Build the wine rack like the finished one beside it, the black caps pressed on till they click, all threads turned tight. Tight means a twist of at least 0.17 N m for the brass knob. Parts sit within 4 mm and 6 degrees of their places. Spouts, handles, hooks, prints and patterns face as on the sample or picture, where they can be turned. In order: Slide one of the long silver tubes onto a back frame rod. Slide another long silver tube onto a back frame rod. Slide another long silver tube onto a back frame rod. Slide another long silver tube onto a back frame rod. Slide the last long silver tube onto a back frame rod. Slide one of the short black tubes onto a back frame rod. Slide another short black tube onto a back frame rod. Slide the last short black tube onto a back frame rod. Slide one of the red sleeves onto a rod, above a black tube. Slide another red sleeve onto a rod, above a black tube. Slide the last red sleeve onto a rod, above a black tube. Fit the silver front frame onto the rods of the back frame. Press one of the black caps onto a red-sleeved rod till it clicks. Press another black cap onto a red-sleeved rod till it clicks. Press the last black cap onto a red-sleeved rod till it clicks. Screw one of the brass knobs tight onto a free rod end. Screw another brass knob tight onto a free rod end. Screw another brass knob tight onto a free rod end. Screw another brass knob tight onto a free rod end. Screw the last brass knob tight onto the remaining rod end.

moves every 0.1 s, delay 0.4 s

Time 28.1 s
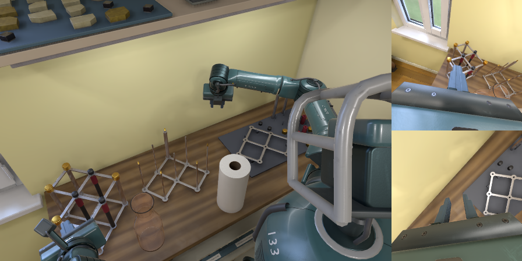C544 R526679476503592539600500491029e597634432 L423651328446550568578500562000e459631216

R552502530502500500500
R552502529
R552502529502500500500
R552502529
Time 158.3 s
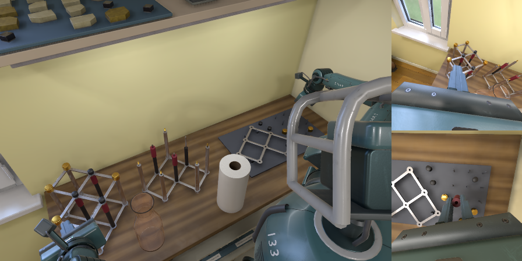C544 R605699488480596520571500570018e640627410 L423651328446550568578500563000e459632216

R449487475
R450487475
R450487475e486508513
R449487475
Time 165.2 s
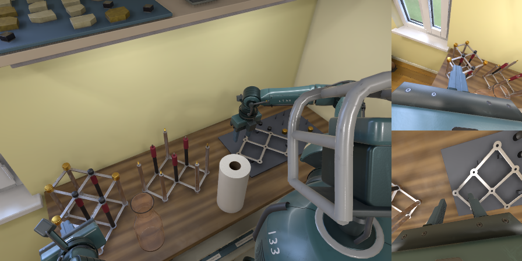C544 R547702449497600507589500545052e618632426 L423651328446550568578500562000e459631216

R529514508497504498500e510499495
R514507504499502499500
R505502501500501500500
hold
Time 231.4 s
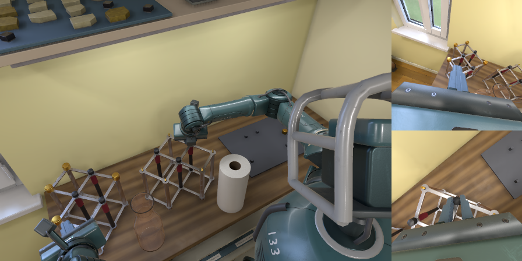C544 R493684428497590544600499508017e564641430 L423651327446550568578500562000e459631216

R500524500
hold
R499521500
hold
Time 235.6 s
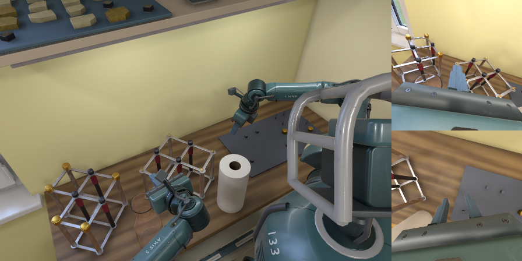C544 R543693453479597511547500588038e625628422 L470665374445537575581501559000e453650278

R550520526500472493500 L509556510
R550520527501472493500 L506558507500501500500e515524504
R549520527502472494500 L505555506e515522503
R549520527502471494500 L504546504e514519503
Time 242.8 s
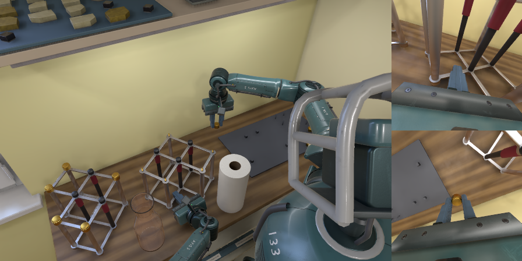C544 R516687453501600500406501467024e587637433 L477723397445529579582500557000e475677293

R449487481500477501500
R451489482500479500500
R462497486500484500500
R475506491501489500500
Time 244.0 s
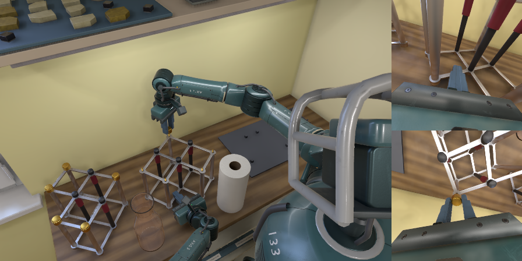C544 R473679438501600500446501416024e544633422 L477723397446529579582500557000e475677293

R499515501
R499516501
R499512502
hold
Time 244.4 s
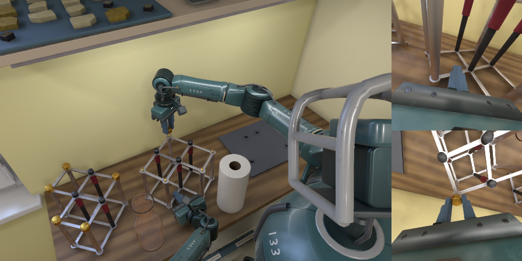C544 R472680438501600500446500416024e544634422 L477723397446529579582500557000e475677293

hold
R499502501500518500500
R499502501500537500500
R499502501499550500500
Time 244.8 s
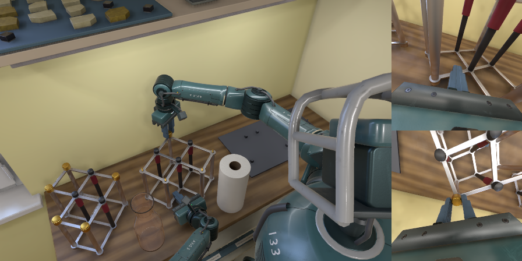C544 R472684438500600500447501415024e544635422 L477723397446529579582500557000e475677293

R499502501499555501500
R499502500500558501500
R499502500500559501500
R499502500499559500500
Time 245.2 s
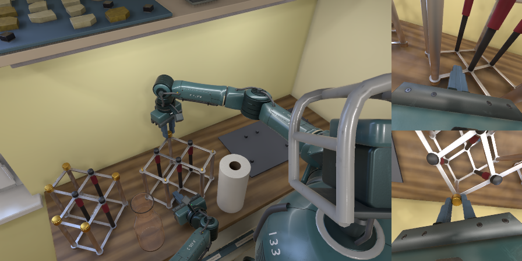C544 R472684438501600501428501431024e544636422 L477723397446529579582500557000e475677293

R499502500499559501500
R499502500499558501500
R499502500500558501500
R499502501500558500500
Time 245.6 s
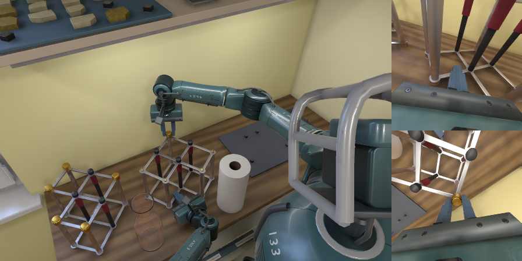C544 R473684438501600501401501515024e544636422 L477723397446529579582500557000e475677293

R499502501499559500500
R499502501500559501500
R499502501500558501500
R499502501500553500500
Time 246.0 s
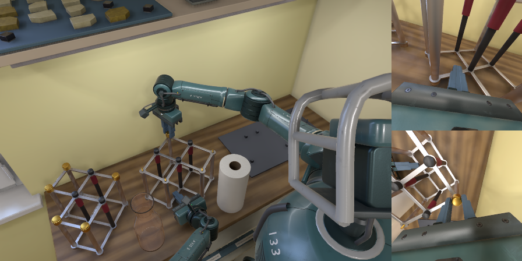C544 R473685438501600501444500583024e544637422 L477723397446529579582500557000e475677293

R499502501500545500500
R499502501500528500500
hold
hold
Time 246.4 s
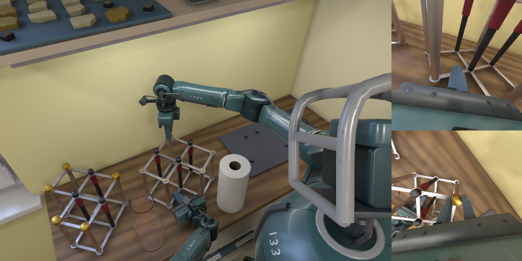C544 R473685438500600500523500597023e544638421 L477723397446529579582500557000e475677293

hold
R499502501500500500512
R499501501500497500500
R499501501500483500500
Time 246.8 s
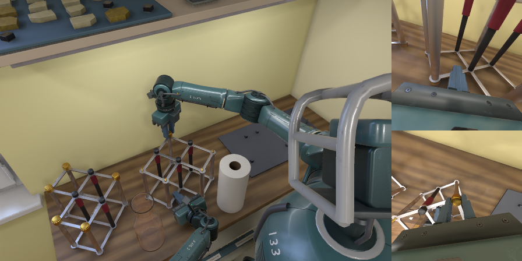C544 R473685438501600501554499584023e544639421 L477723397446529579582500557000e475677293

R499500501500466500500
R499501501500452500500
R499501500500445500500
R500500500500442499500
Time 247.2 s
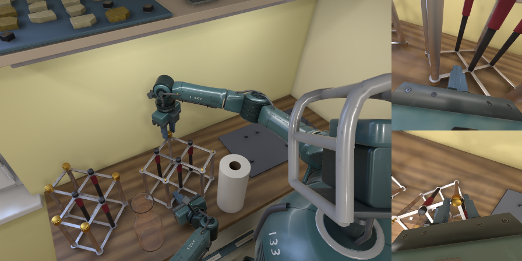C544 R472685438501600501551499586035e544638421 L477723397446529579582500557000e475677293

R500500501500441499500
R499501501500441499500
R499501500500441500500
R499501500500442500500
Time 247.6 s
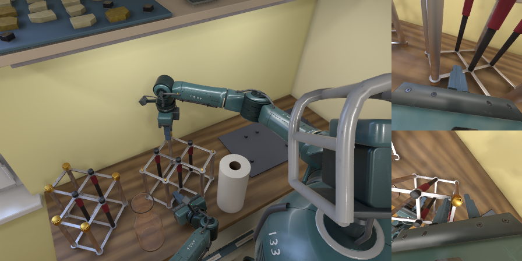C544 R472685438500600501484500599035e544637422 L477723397446529579582500557000e475677293

R500501501500441500500
R500501501500442499500
R499501501500441499500
R499501501500441500500
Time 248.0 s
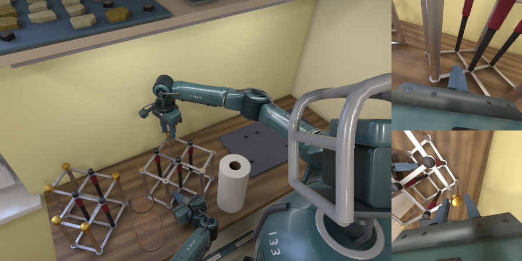C544 R472685438500600500416500554035e544636422 L477723397446529579582500557000e475677293

R499501501500443500500
R500501501500448499500
R499501500500455499500
R499501500500472500500
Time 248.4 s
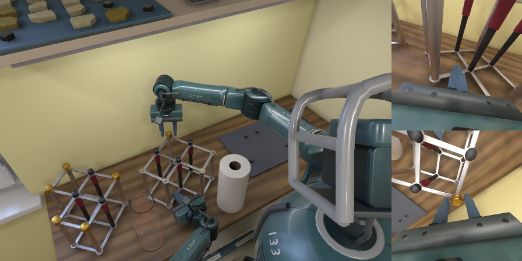C544 R472685438501600500403501474035e544635422 L477723397446529579582500557000e475677293

hold
R500501501
hold
R500501501500500500482
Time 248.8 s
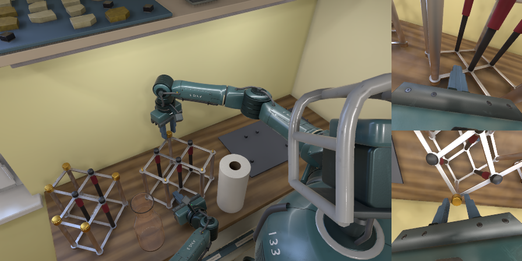C544 R472685438501600500443501418035e544635422 L477723397446529579582500557000e475677293

hold
hold
hold
R499501500500503500500
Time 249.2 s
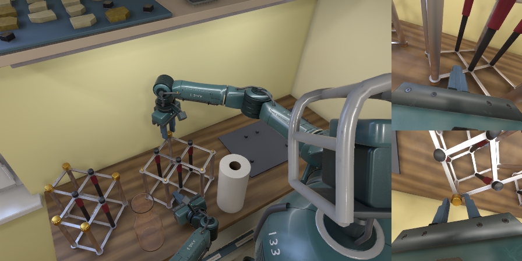C544 R472685438500600500446500416034e545635422 L477723397446529579582500557000e475677293

R499501500500518500500
R499501500500535500490
R499501500499548500500
R499501500499554500500
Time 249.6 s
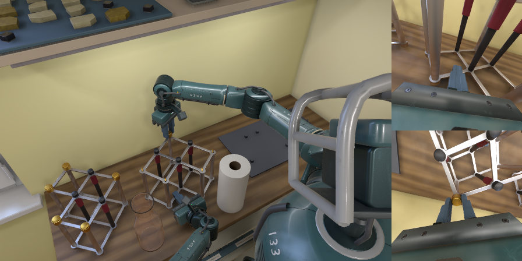C544 R472685438500600500446500416024e545635422 L477723397446529579582500557000e475677293

R499501500500557500500
R499501500500558500500
R499501500500559501500
R499501500499559501500
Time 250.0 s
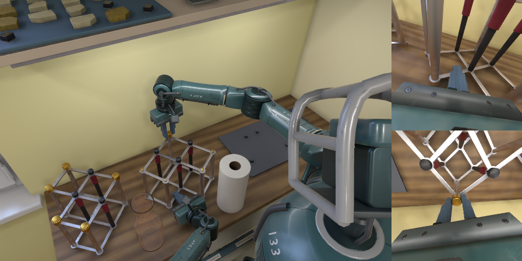C544 R472685438501600500411501455023e544635422 L477723397446529579582500557000e475677293

R499501500499559501500
R499501500499559501500
R499501500500559500500
R499501500500559500500
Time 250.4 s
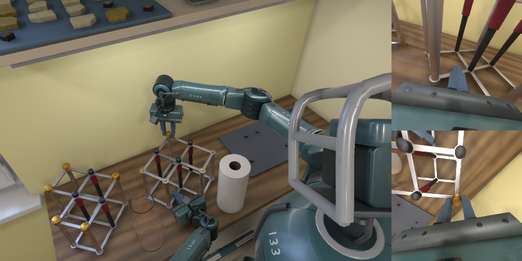C544 R473685438501600501406500535023e544636422 L477723397446529579582500557000e475677293

R499501500500558500500
R499501500500558501500
R499501501500553501500
R499501501500545500500
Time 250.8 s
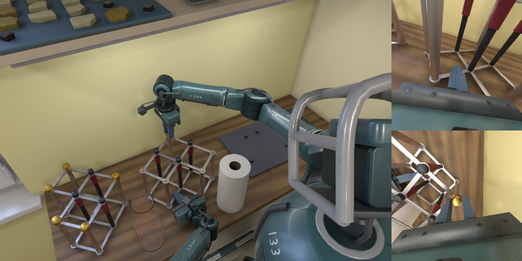C544 R473685438501600500464500593023e544637422 L477723397446529579582500557000e475677293

R499501501500527500500
R499501501500511500500
hold
hold
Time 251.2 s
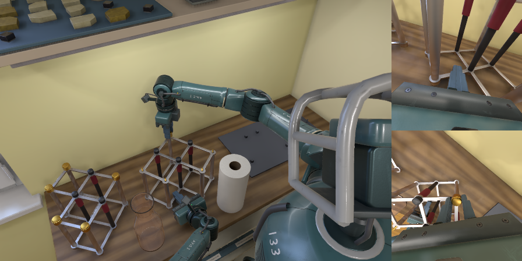C544 R473685438500600500532499595023e544637422 L477723397446529579582500557000e475677293

R499501501500500500512
hold
hold
hold
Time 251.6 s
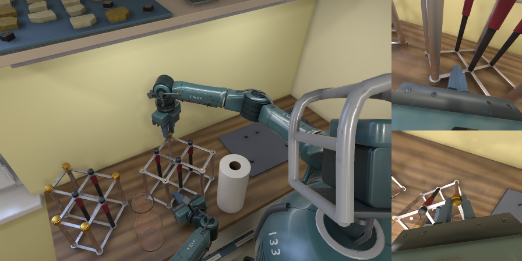C544 R473685438501600500555499584023e544638422 L477723397446529579582500557000e475677293

R500501500500497500500
R500501500500482500500
R500501501500465500500
R499501501500452500500
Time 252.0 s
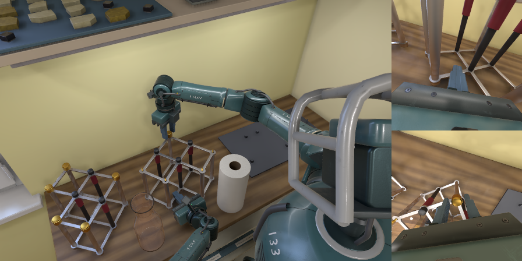C544 R472685438501600501555499584035e544638422 L477723397446529579582500557000e475677293

R499501501500445499500
R499501500500442499500
R499501500500441500500
R499501501500442500500
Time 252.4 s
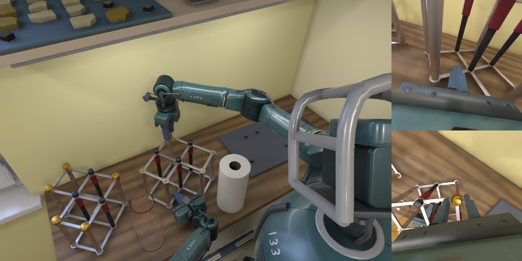C544 R472685438500600501515499599035e545637422 L477723397446529579582500557000e475677293

R500501501500441499500
R500501500500441499500
R499501501500441500500
R499501501500442500500
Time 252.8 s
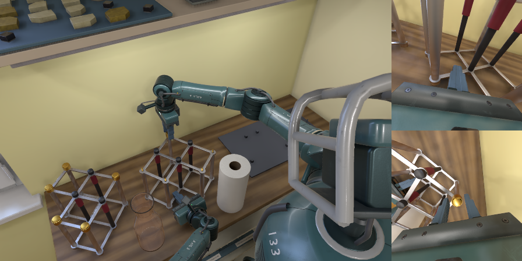C544 R472685438500600500437500578035e545636422 L477723397446529579582500557000e475677293

R500501501500441499500
R500501500500441499500
R499501501500442500500
R499501501500447500500
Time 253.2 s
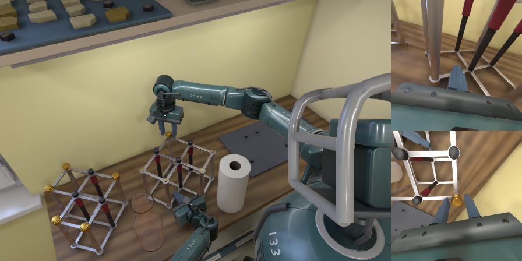C544 R472685438500600500400500505035e545635422 L477723397446529579582500557000e475677293

R500501501500456500500
R499501500500473500500
R499501501500489500500
hold
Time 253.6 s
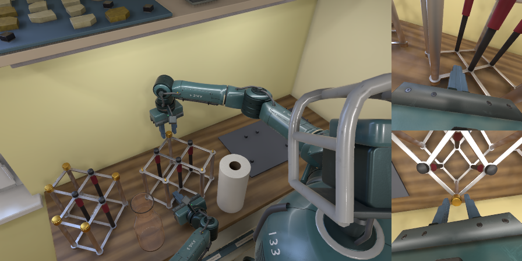C544 R472685438500600500427500431035e545634422 L477723397446529579582500557000e475677293

hold
R500501500500501500482
hold
hold
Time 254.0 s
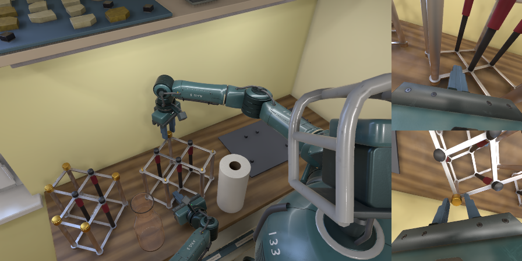C544 R472685438500600500446500416035e545634422 L477723397446529579582500557000e475677293

R499501501
R499501501500502499500
R499501501500517500500
R499501501500535500490
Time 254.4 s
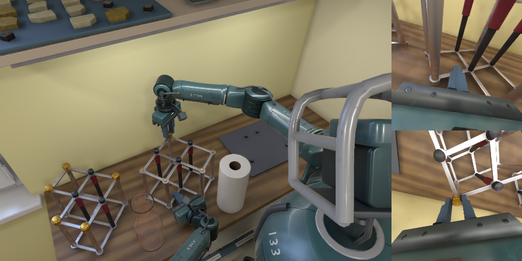C544 R473685438500600500446500416024e545634422 L477723397446529579582500557000e475677293

R499501501500548500500
R500501500499555500500
R499501500499558500500e501505499
R499501500499559500500
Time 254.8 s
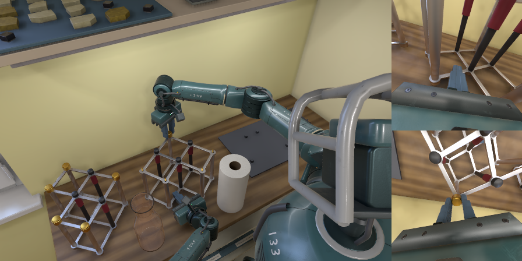C544 R472685438500600500427501432023e545634422 L477723397446529579582500557000e475677293

R499501500499558501500
R499501500499558501500
R499501500500559501500
R499501500500559501500
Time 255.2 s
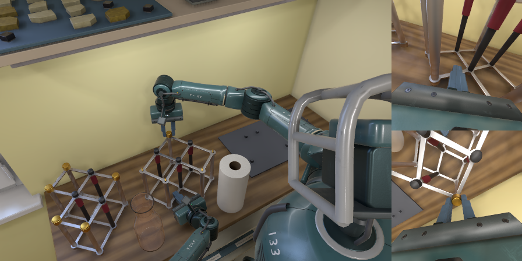C544 R472685438501600501400501505022e544636422 L477723397446529579582500557000e474677293

R499501500500559501500
R499501500500559501500
R499501500500559501500
R499501501500557501500
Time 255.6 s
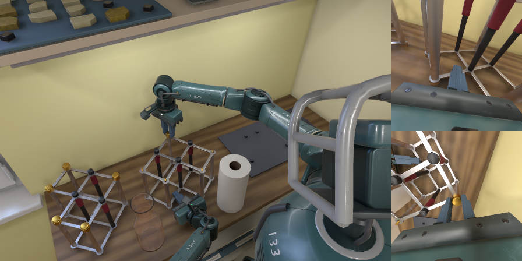C544 R473685438501600500437500577022e544636422 L477723397446529579582500557000e474677293

R499501501500553501500
R499501501500545501500
R499501501500527501500
R499501501500511500500
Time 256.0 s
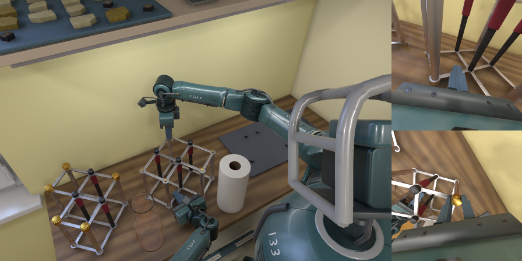C544 R473685438501600500515500599022e544637422 L477723397446529579582500557000e474677293

hold
hold
R499501501500500500513
hold
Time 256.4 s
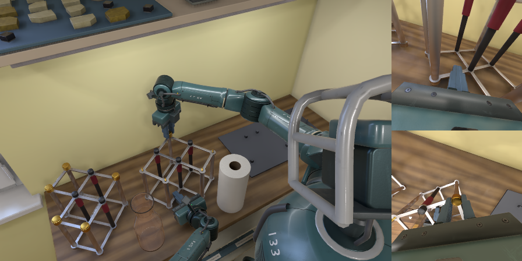C544 R473685438501600500554499584022e544638422 L477723397446529579582500557000e474677293

hold
hold
R499500500500497500500
R499500500500482500500
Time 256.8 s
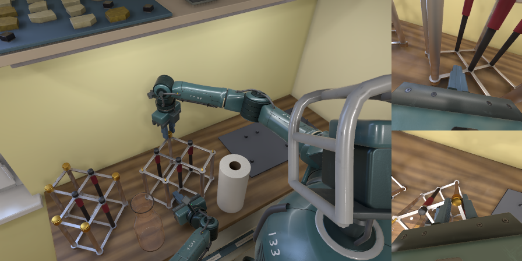C544 R472685438501600500555499584035e544638422 L477723397446529579582500557000e474677293

R499501501500465500500
R500501501500452499500
R500501501500445499500
R499501500500442500500
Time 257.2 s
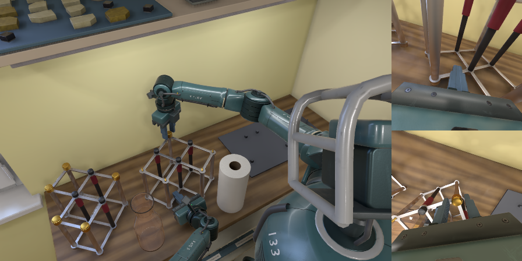C544 R472684438500600501546499589035e544638422 L477723397446529579582500557000e474677293

R499502501500442500500
R499501501500442500500
R500501501500441499500
R500501501500441499500
